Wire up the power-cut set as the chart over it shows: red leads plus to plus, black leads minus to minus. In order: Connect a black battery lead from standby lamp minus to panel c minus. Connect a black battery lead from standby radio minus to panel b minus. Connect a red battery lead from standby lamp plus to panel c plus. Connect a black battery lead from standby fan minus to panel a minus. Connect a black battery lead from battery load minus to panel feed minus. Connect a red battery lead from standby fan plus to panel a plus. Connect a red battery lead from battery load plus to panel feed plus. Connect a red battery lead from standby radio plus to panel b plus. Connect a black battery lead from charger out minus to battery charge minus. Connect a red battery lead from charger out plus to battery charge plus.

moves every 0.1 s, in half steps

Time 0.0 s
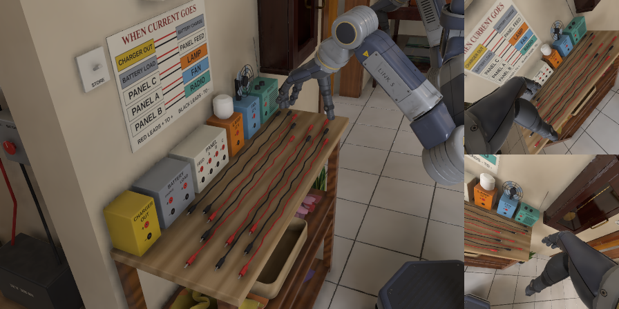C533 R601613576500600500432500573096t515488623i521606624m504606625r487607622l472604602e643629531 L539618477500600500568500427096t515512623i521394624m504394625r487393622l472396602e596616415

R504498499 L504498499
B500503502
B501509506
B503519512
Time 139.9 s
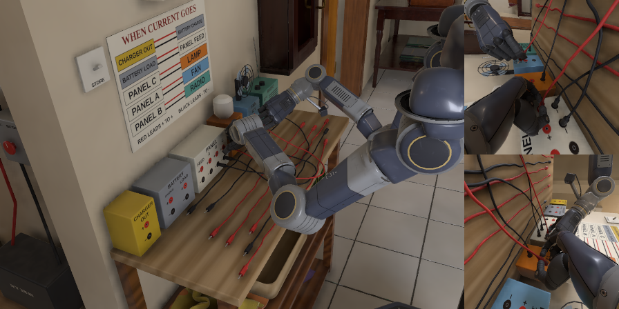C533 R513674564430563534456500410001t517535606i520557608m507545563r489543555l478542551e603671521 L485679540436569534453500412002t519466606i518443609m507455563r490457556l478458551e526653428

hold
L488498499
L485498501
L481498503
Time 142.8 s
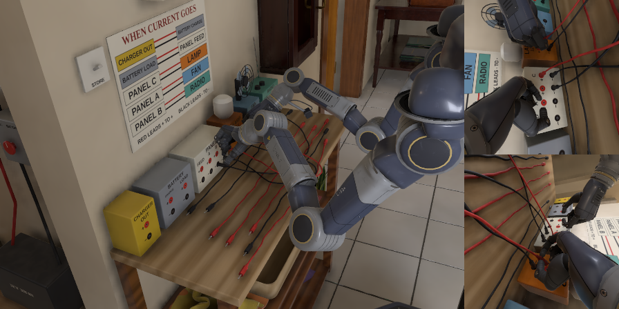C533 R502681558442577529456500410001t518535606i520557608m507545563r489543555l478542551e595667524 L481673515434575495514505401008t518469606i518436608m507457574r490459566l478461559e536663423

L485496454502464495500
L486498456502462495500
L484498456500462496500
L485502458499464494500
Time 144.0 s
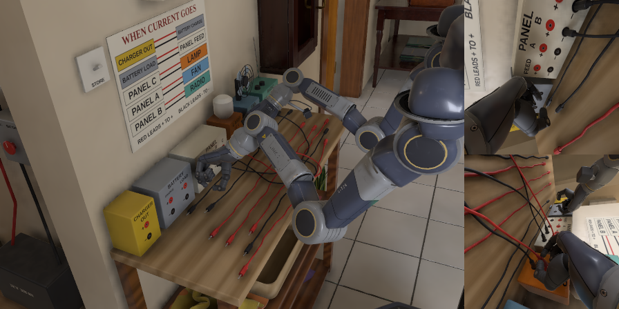C533 R502681558442576528456500410002t519534607i518557608m507545563r489543555l478542551e595667525 L472683489469584454584501445008t518469606i518436608m507457574r490460566l478460559e538662429

L494520485501482497500
L498508492499490498500
hold
L502500499
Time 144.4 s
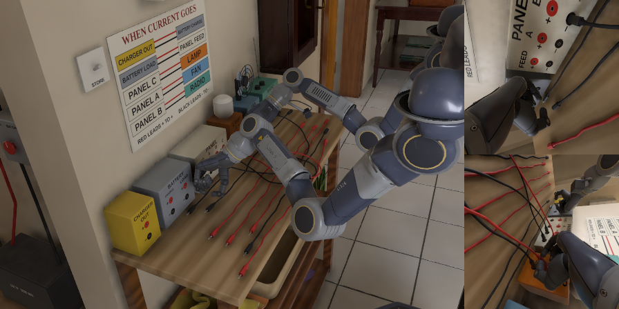C533 R502681558442576529456500410002t519534607i518557608m507545563r489543555l478542551e595667525 L471686488475584452588500453008t518469606i518436608m507457574r490460566l478460559e538662430

Rt500510494i502492495
hold
hold
hold
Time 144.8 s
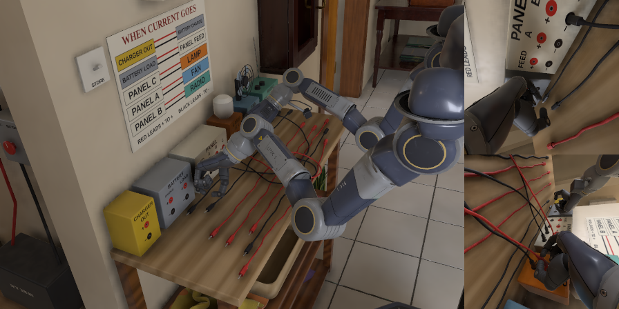C533 R502681558442576528456500410002t518535606i519557608m507545563r489543555l478542551e595667525 L471686488475584451588500453008t518469606i518436608m507457574r490460566l478460559e538662430

R498500501498496496500
R496504505496494493500
R496504505495492491500
R496504505498492492500
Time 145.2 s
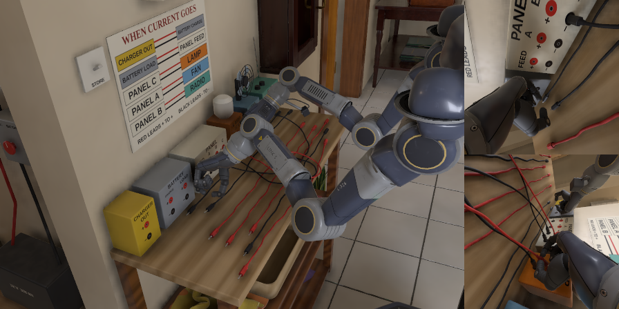C533 R501682559445580524459500409001t518535606i519557608m507545563r489543555l478542551e592664527 L471686488475584452588500453008t518469606i518436608m507457574r490460566l478460559e538662430

R495502503
R493502499499498498500
R490500498
R492500497
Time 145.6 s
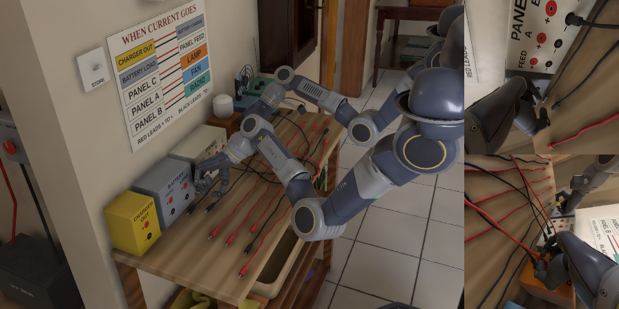C533 R499683560446581522462500408001t518535606i519557608m507545563r489543555l478542551e590662529 L471686488475584452588500453008t518469606i518436608m507457574r490460566l478460559e538662430

R495500498
hold
R500490500501500502500t499512493i501490494
R503484501502500504500t499510495i501492496
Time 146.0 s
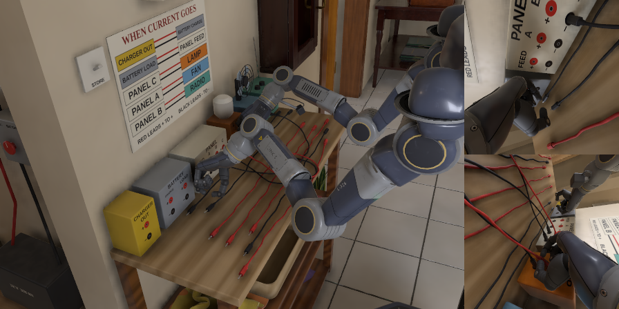C533 R498682560445581523462500408001t518535606i519557607m507545563r489543555l478542551e590662529 L471686488475584452588500453008t518469606i518436608m507457574r490460566l478460559e538662430

R503482501503500505500
R500486500i502491495
R500490500501500502500t501509495
R500494500
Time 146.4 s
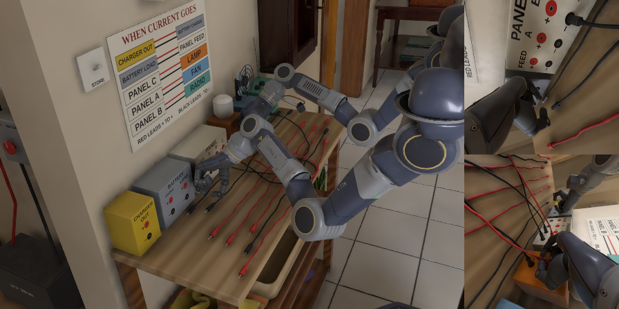C533 R498680560443579524462500408001t517535606i519557608m507545563r489543555l478542551e590662529 L471686488475584452588500453008t518469606i518436608m507457574r490460566l478460559e538662430

R500496500
hold
hold
hold
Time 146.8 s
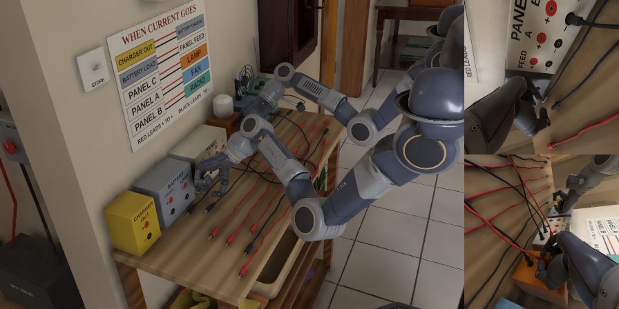C533 R498679560443579524462500408001t517535606i519557608m507545563r489543555l478542551e590662529 L471686488475584452588500453008t518469606i518436608m507457574r490460566l478460559e538662430

R504498498
R507498496
R511500492
R513500491500502500500
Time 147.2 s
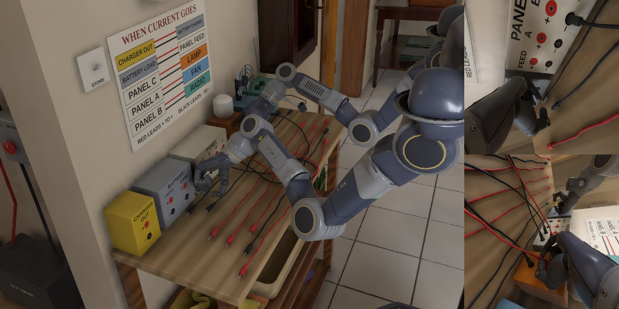C533 R499679559443579524462500408001t517535606i519557608m507545563r489543555l478542551e590663529 L471686488475584452588500453008t518469606i518436608m507457574r490460566l478460559e538662430

R510506493501508502500
R505514497502516504500
R502520499502522504500
R500520500502524504500
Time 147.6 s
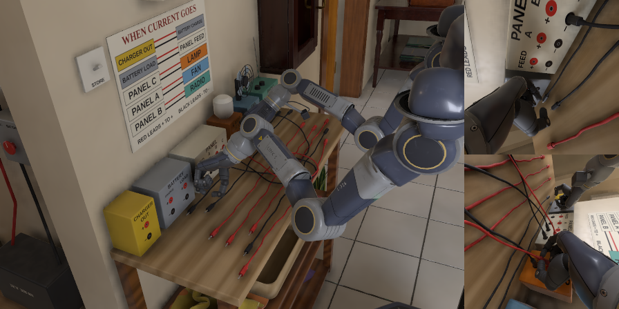C533 R500683559445577532450500413001t517535606i519557608m507545563r489543555l478542551e594666525 L471686488475584452588500453008t518469606i518436608m507457574r490460566l478460559e538662430

R500516500502518504500
R499510498501512502500
hold
hold
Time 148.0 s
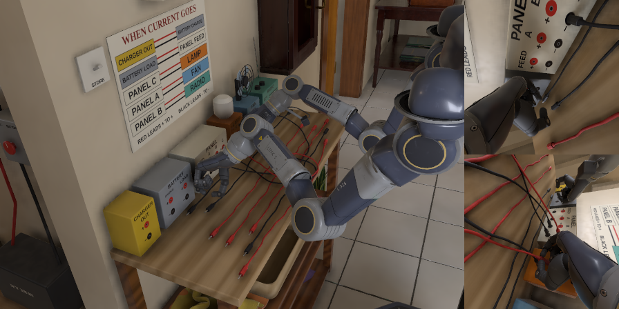C533 R500685560447577536444500417001t517535606i519557608m507545563r489543555l478542551e597668522 L471686488475584452588500453008t518469606i518436608m507457574r490460566l478460559e538662430

R502498499
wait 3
R509486495500498500500
R518472491500494500500
R527456486499488498500e492496502
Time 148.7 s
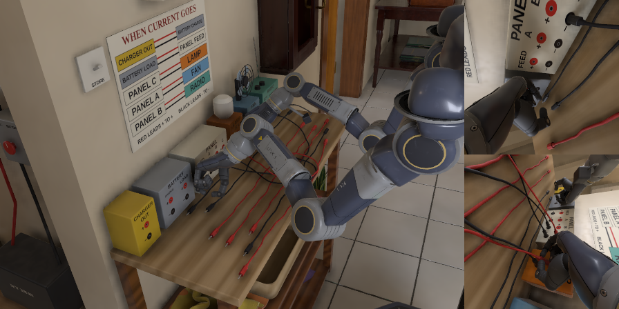C533 R502682559446577535445500416001t517535606i519557608m507545563r489543555l478542551e597668522 L471686488475584452588500453008t518469606i518436608m507457574r490460566l478460559e538662430

R530450480499486498500
R522456468499488498500i501489493
R511470456499490498500t502511494i502488492
R502496452t502511495
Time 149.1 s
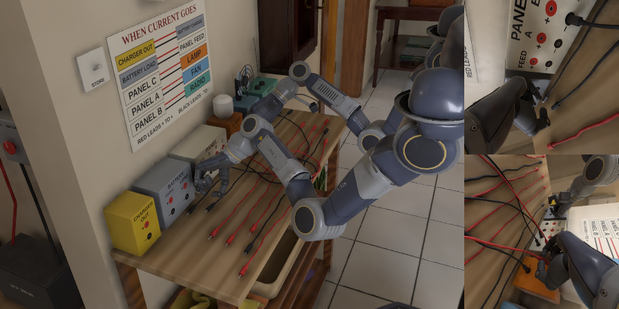C533 R506673552444578530453500412001t517535606i518557608m507545563r489543555l478542551e596668522 L471686488475584452588500453008t518469606i518436608m507457574r490460566l478460559e538662430

R497520456t502508496i502491494
R499538473
R503546489
R507552496 L502498499
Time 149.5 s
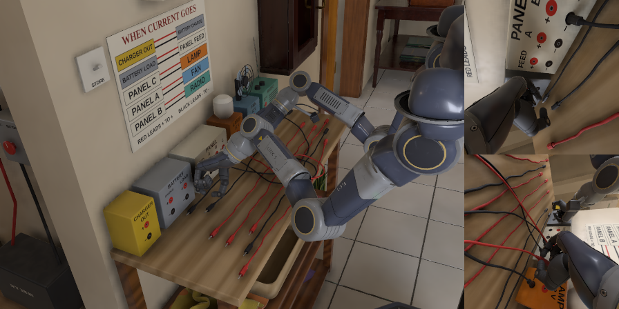C533 R506681546444578529454500411001t518535606i518557608m507545563r489543555l478542551e600671518 L471686487475584452588500453008t518469606i518436608m507457574r490460566l478460559e538662430

R508552498
R505552497
R505548497
R505536497
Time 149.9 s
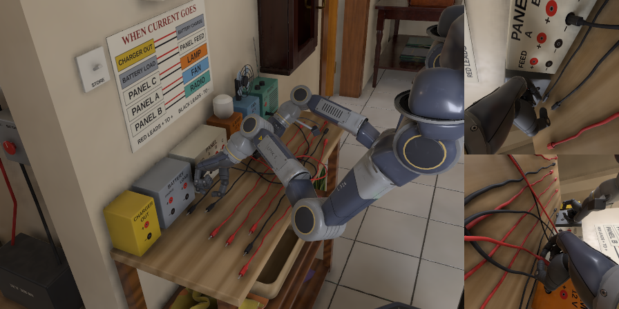C533 R507692546444578529454500411001t518535606i518557608m507545563r489543555l478542551e604673515 L471686488475584452588500453008t518469606i518436608m507457574r490460566l478460559e538662430

R504524498t501510495i502491495
R502514499
R502508499
Rt501512494i502489494
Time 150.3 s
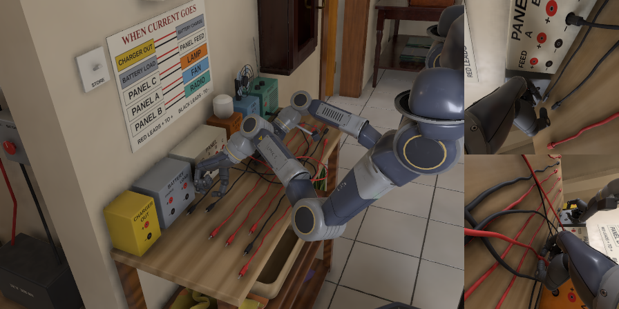C533 R507696546444578529454500411001t517535606i519557608m507545563r489543555l478542551e605673515 L471686487475584452588500453008t518469606i518436608m507457574r490460566l478460559e538662430

R502504499t502514493i502487492
Rt502516492i501485491
Rt503517490i501483489
R502502499t504519488i503481487
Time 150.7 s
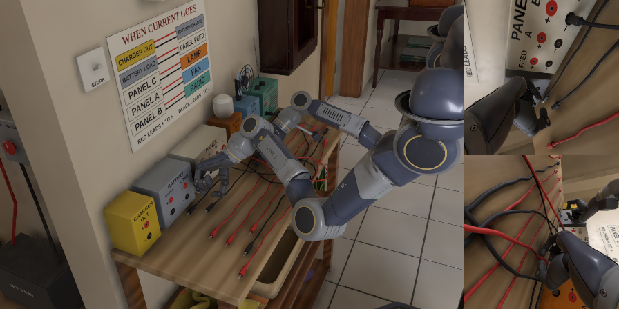C533 R507696546444578529454500411000t516536606i520557608m507545563r489543555l478542551e605673515 L472686487475584452588500453008t518469606i518436608m507457574r490460566l478460559e538662430

Ri503481487r500500501
Rt503513493i502488492m500499503l500499501
Rt502503498i500498497m500499506r500498506l501498505
Rt502497500i499504499m500499510r500497508
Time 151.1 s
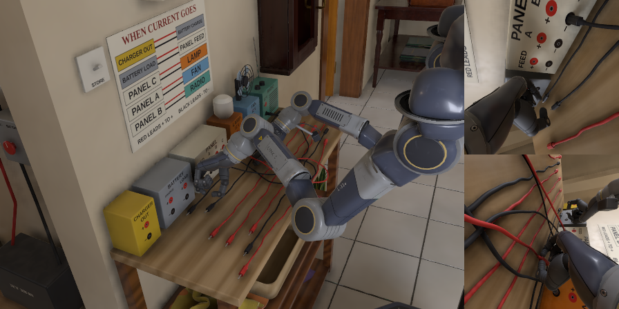C533 R507696546444578529454500411000t516536606i519558608m507544566r490543558l478540552e605674515 L471686487475584452588500453008t518469606i518436608m507457574r490460566l478460559e538662430

Rt502496501i499505500m500499508l501499507
Rt501495501i499505500m500499504r500499505
Rt501497501i499504501m500500502r500500502
R502500499t501498501r500500502l500500501
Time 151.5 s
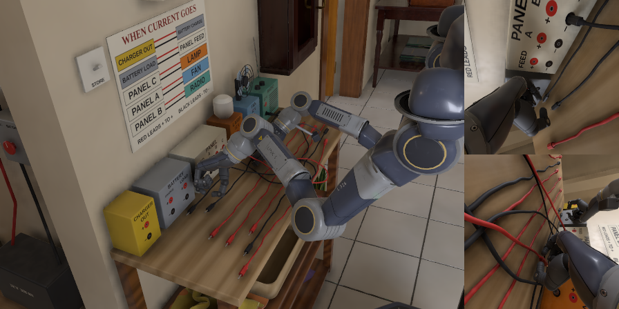C533 R507696546444578529454500411007t517531606i518563607m507543573r490540565l479539559e605674515 L471686488475584452588500453008t518469606i518436608m507457574r490460566l478460559e538662430

hold
R502502499t500502499i500498499r501500500
Rt501506498i501494498m500500497r500500497l500500498
Rt501509496i502491496l501500497
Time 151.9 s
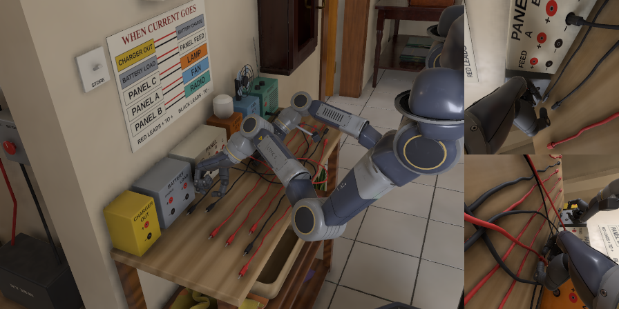C533 R507696546444578529454500411005t517533606i518562607m507543573r490540565l479539559e606674515 L471686487475584452588500453008t518469606i518436608m507457574r490460566l478460559e538662430

Rt501507497m500500497r500500497
Rt500502499i500498499m500500497r500500497l501501497
Rt500498501i500501501m500500497r500500497
Rt500501500i500498500m500500497l500500498
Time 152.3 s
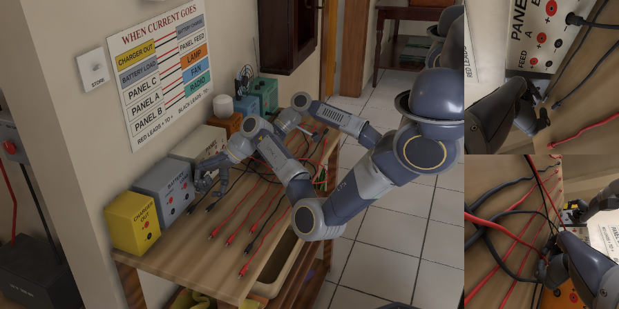C533 R507696546444578529454500411001t518535605i518560606m507543569r490540561l479540555e606674515 L471686487475584452588500453008t518469606i518436608m507457574r490460566l478460559e538662430

Rt501509497i502491497m500501498r500501498l500500499
Rt502516492i503485492m500501498l500501498
Rt502519490i503483490m500500497r500501498l500501498
Ri503482489m500500497r500501498
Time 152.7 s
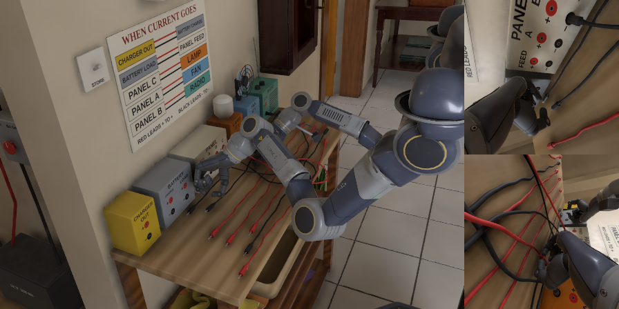C533 R507696546444578529454500411000t518537605i518559607m507544566r490541559l479541553e606674515 L471686487475584452588500453008t518469606i518436608m507457574r490460566l478460559e538662430

R500502500r500501498l500501498
Rt502518489i503482489m500501498r500501498
hold
R502500499
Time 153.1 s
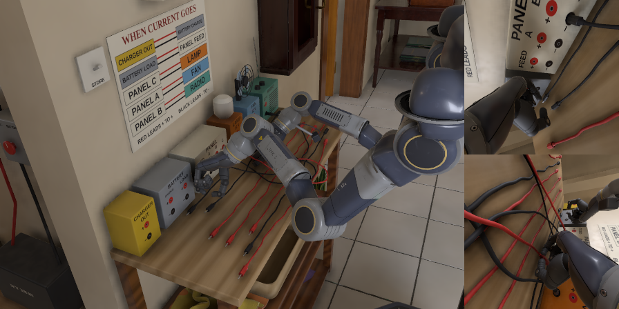C533 R507696546444578529454500411000t518538605i519559607m507545563r490542557l478542551e605674515 L472686487475584452588500453008t518469606i518436608m507457574r490460566l478460559e538662430

R500486500r499501499
R498468501
R496450502t502515491i503484490
R498440501t502511494i502488493m500501499r500501499l500500499
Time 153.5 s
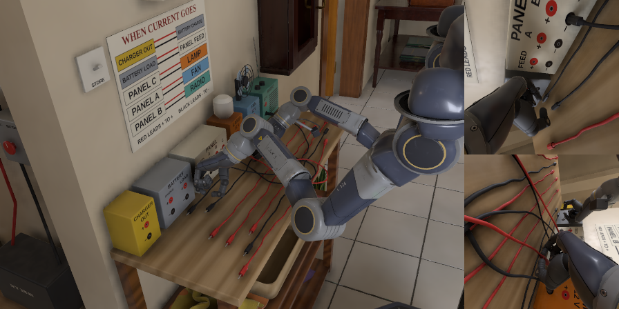C533 R506690546444578529454500411000t518538605i519559607m507545563r490543556l478542551e604673516 L471686488475584452588500453008t518469606i518436608m507457574r490460566l478460559e538662430

R498438501t501507497i501491496
R496438502m500500499
R496440505
R500446513t501508496
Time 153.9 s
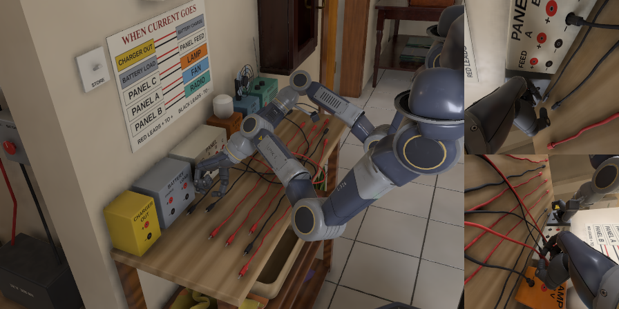C533 R505677547444578529454500411000t518537605i518559608m507545562r490543555l478542550e599670519 L471686488475584452588500453008t518469606i518436608m507457574r490460566l478460559e538662430

R506466533
R506488546
R499508541
R491518530
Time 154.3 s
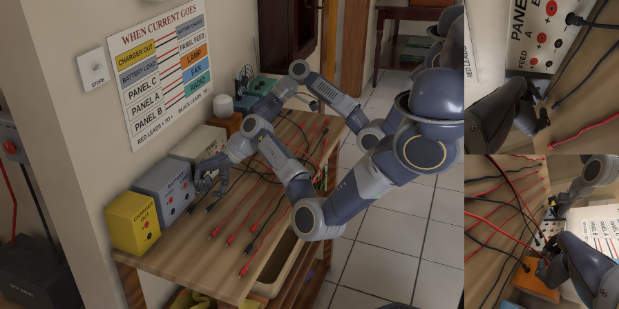C533 R506674555444578529454500411000t518537605i518559608m507545562r490543555l478542550e596667524 L471686488475584452588500453008t518469606i518436608m507457574r490460566l478460559e538662430

R485524519
R483522511
R487518505
R492512502
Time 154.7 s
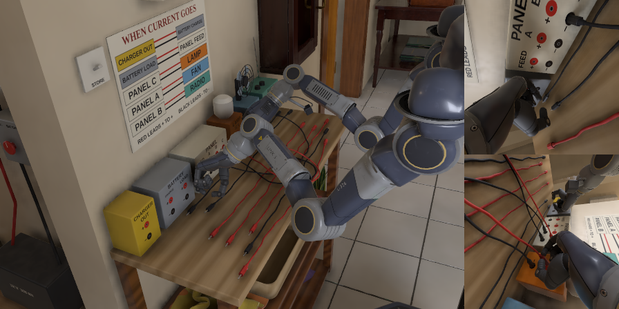C533 R502679558444578529454500411000t518537605i518559608m507545562r490543555l478542550e594666525 L471686488475584452588500453008t518469606i518436608m507457574r490460566l478460559e538662430

hold
hold
hold
hold
hold
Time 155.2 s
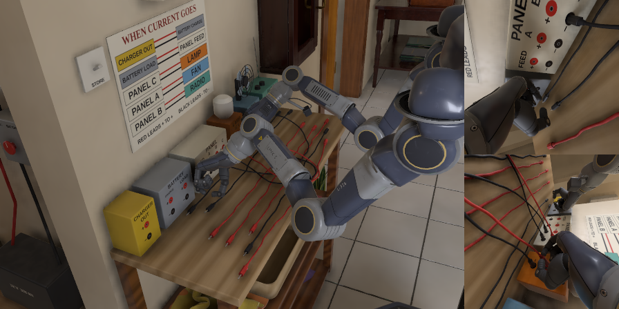C533 R502680559444578529454500411000t518537605i518559608m507545562r490543555l478542550e594666525 L471686488475584452588500453008t518469606i518436608m507457574r490460566l478460559e538662430

R501502502498500496500
R498506505495498491500
R497506506494498489500
R498506505495498491500
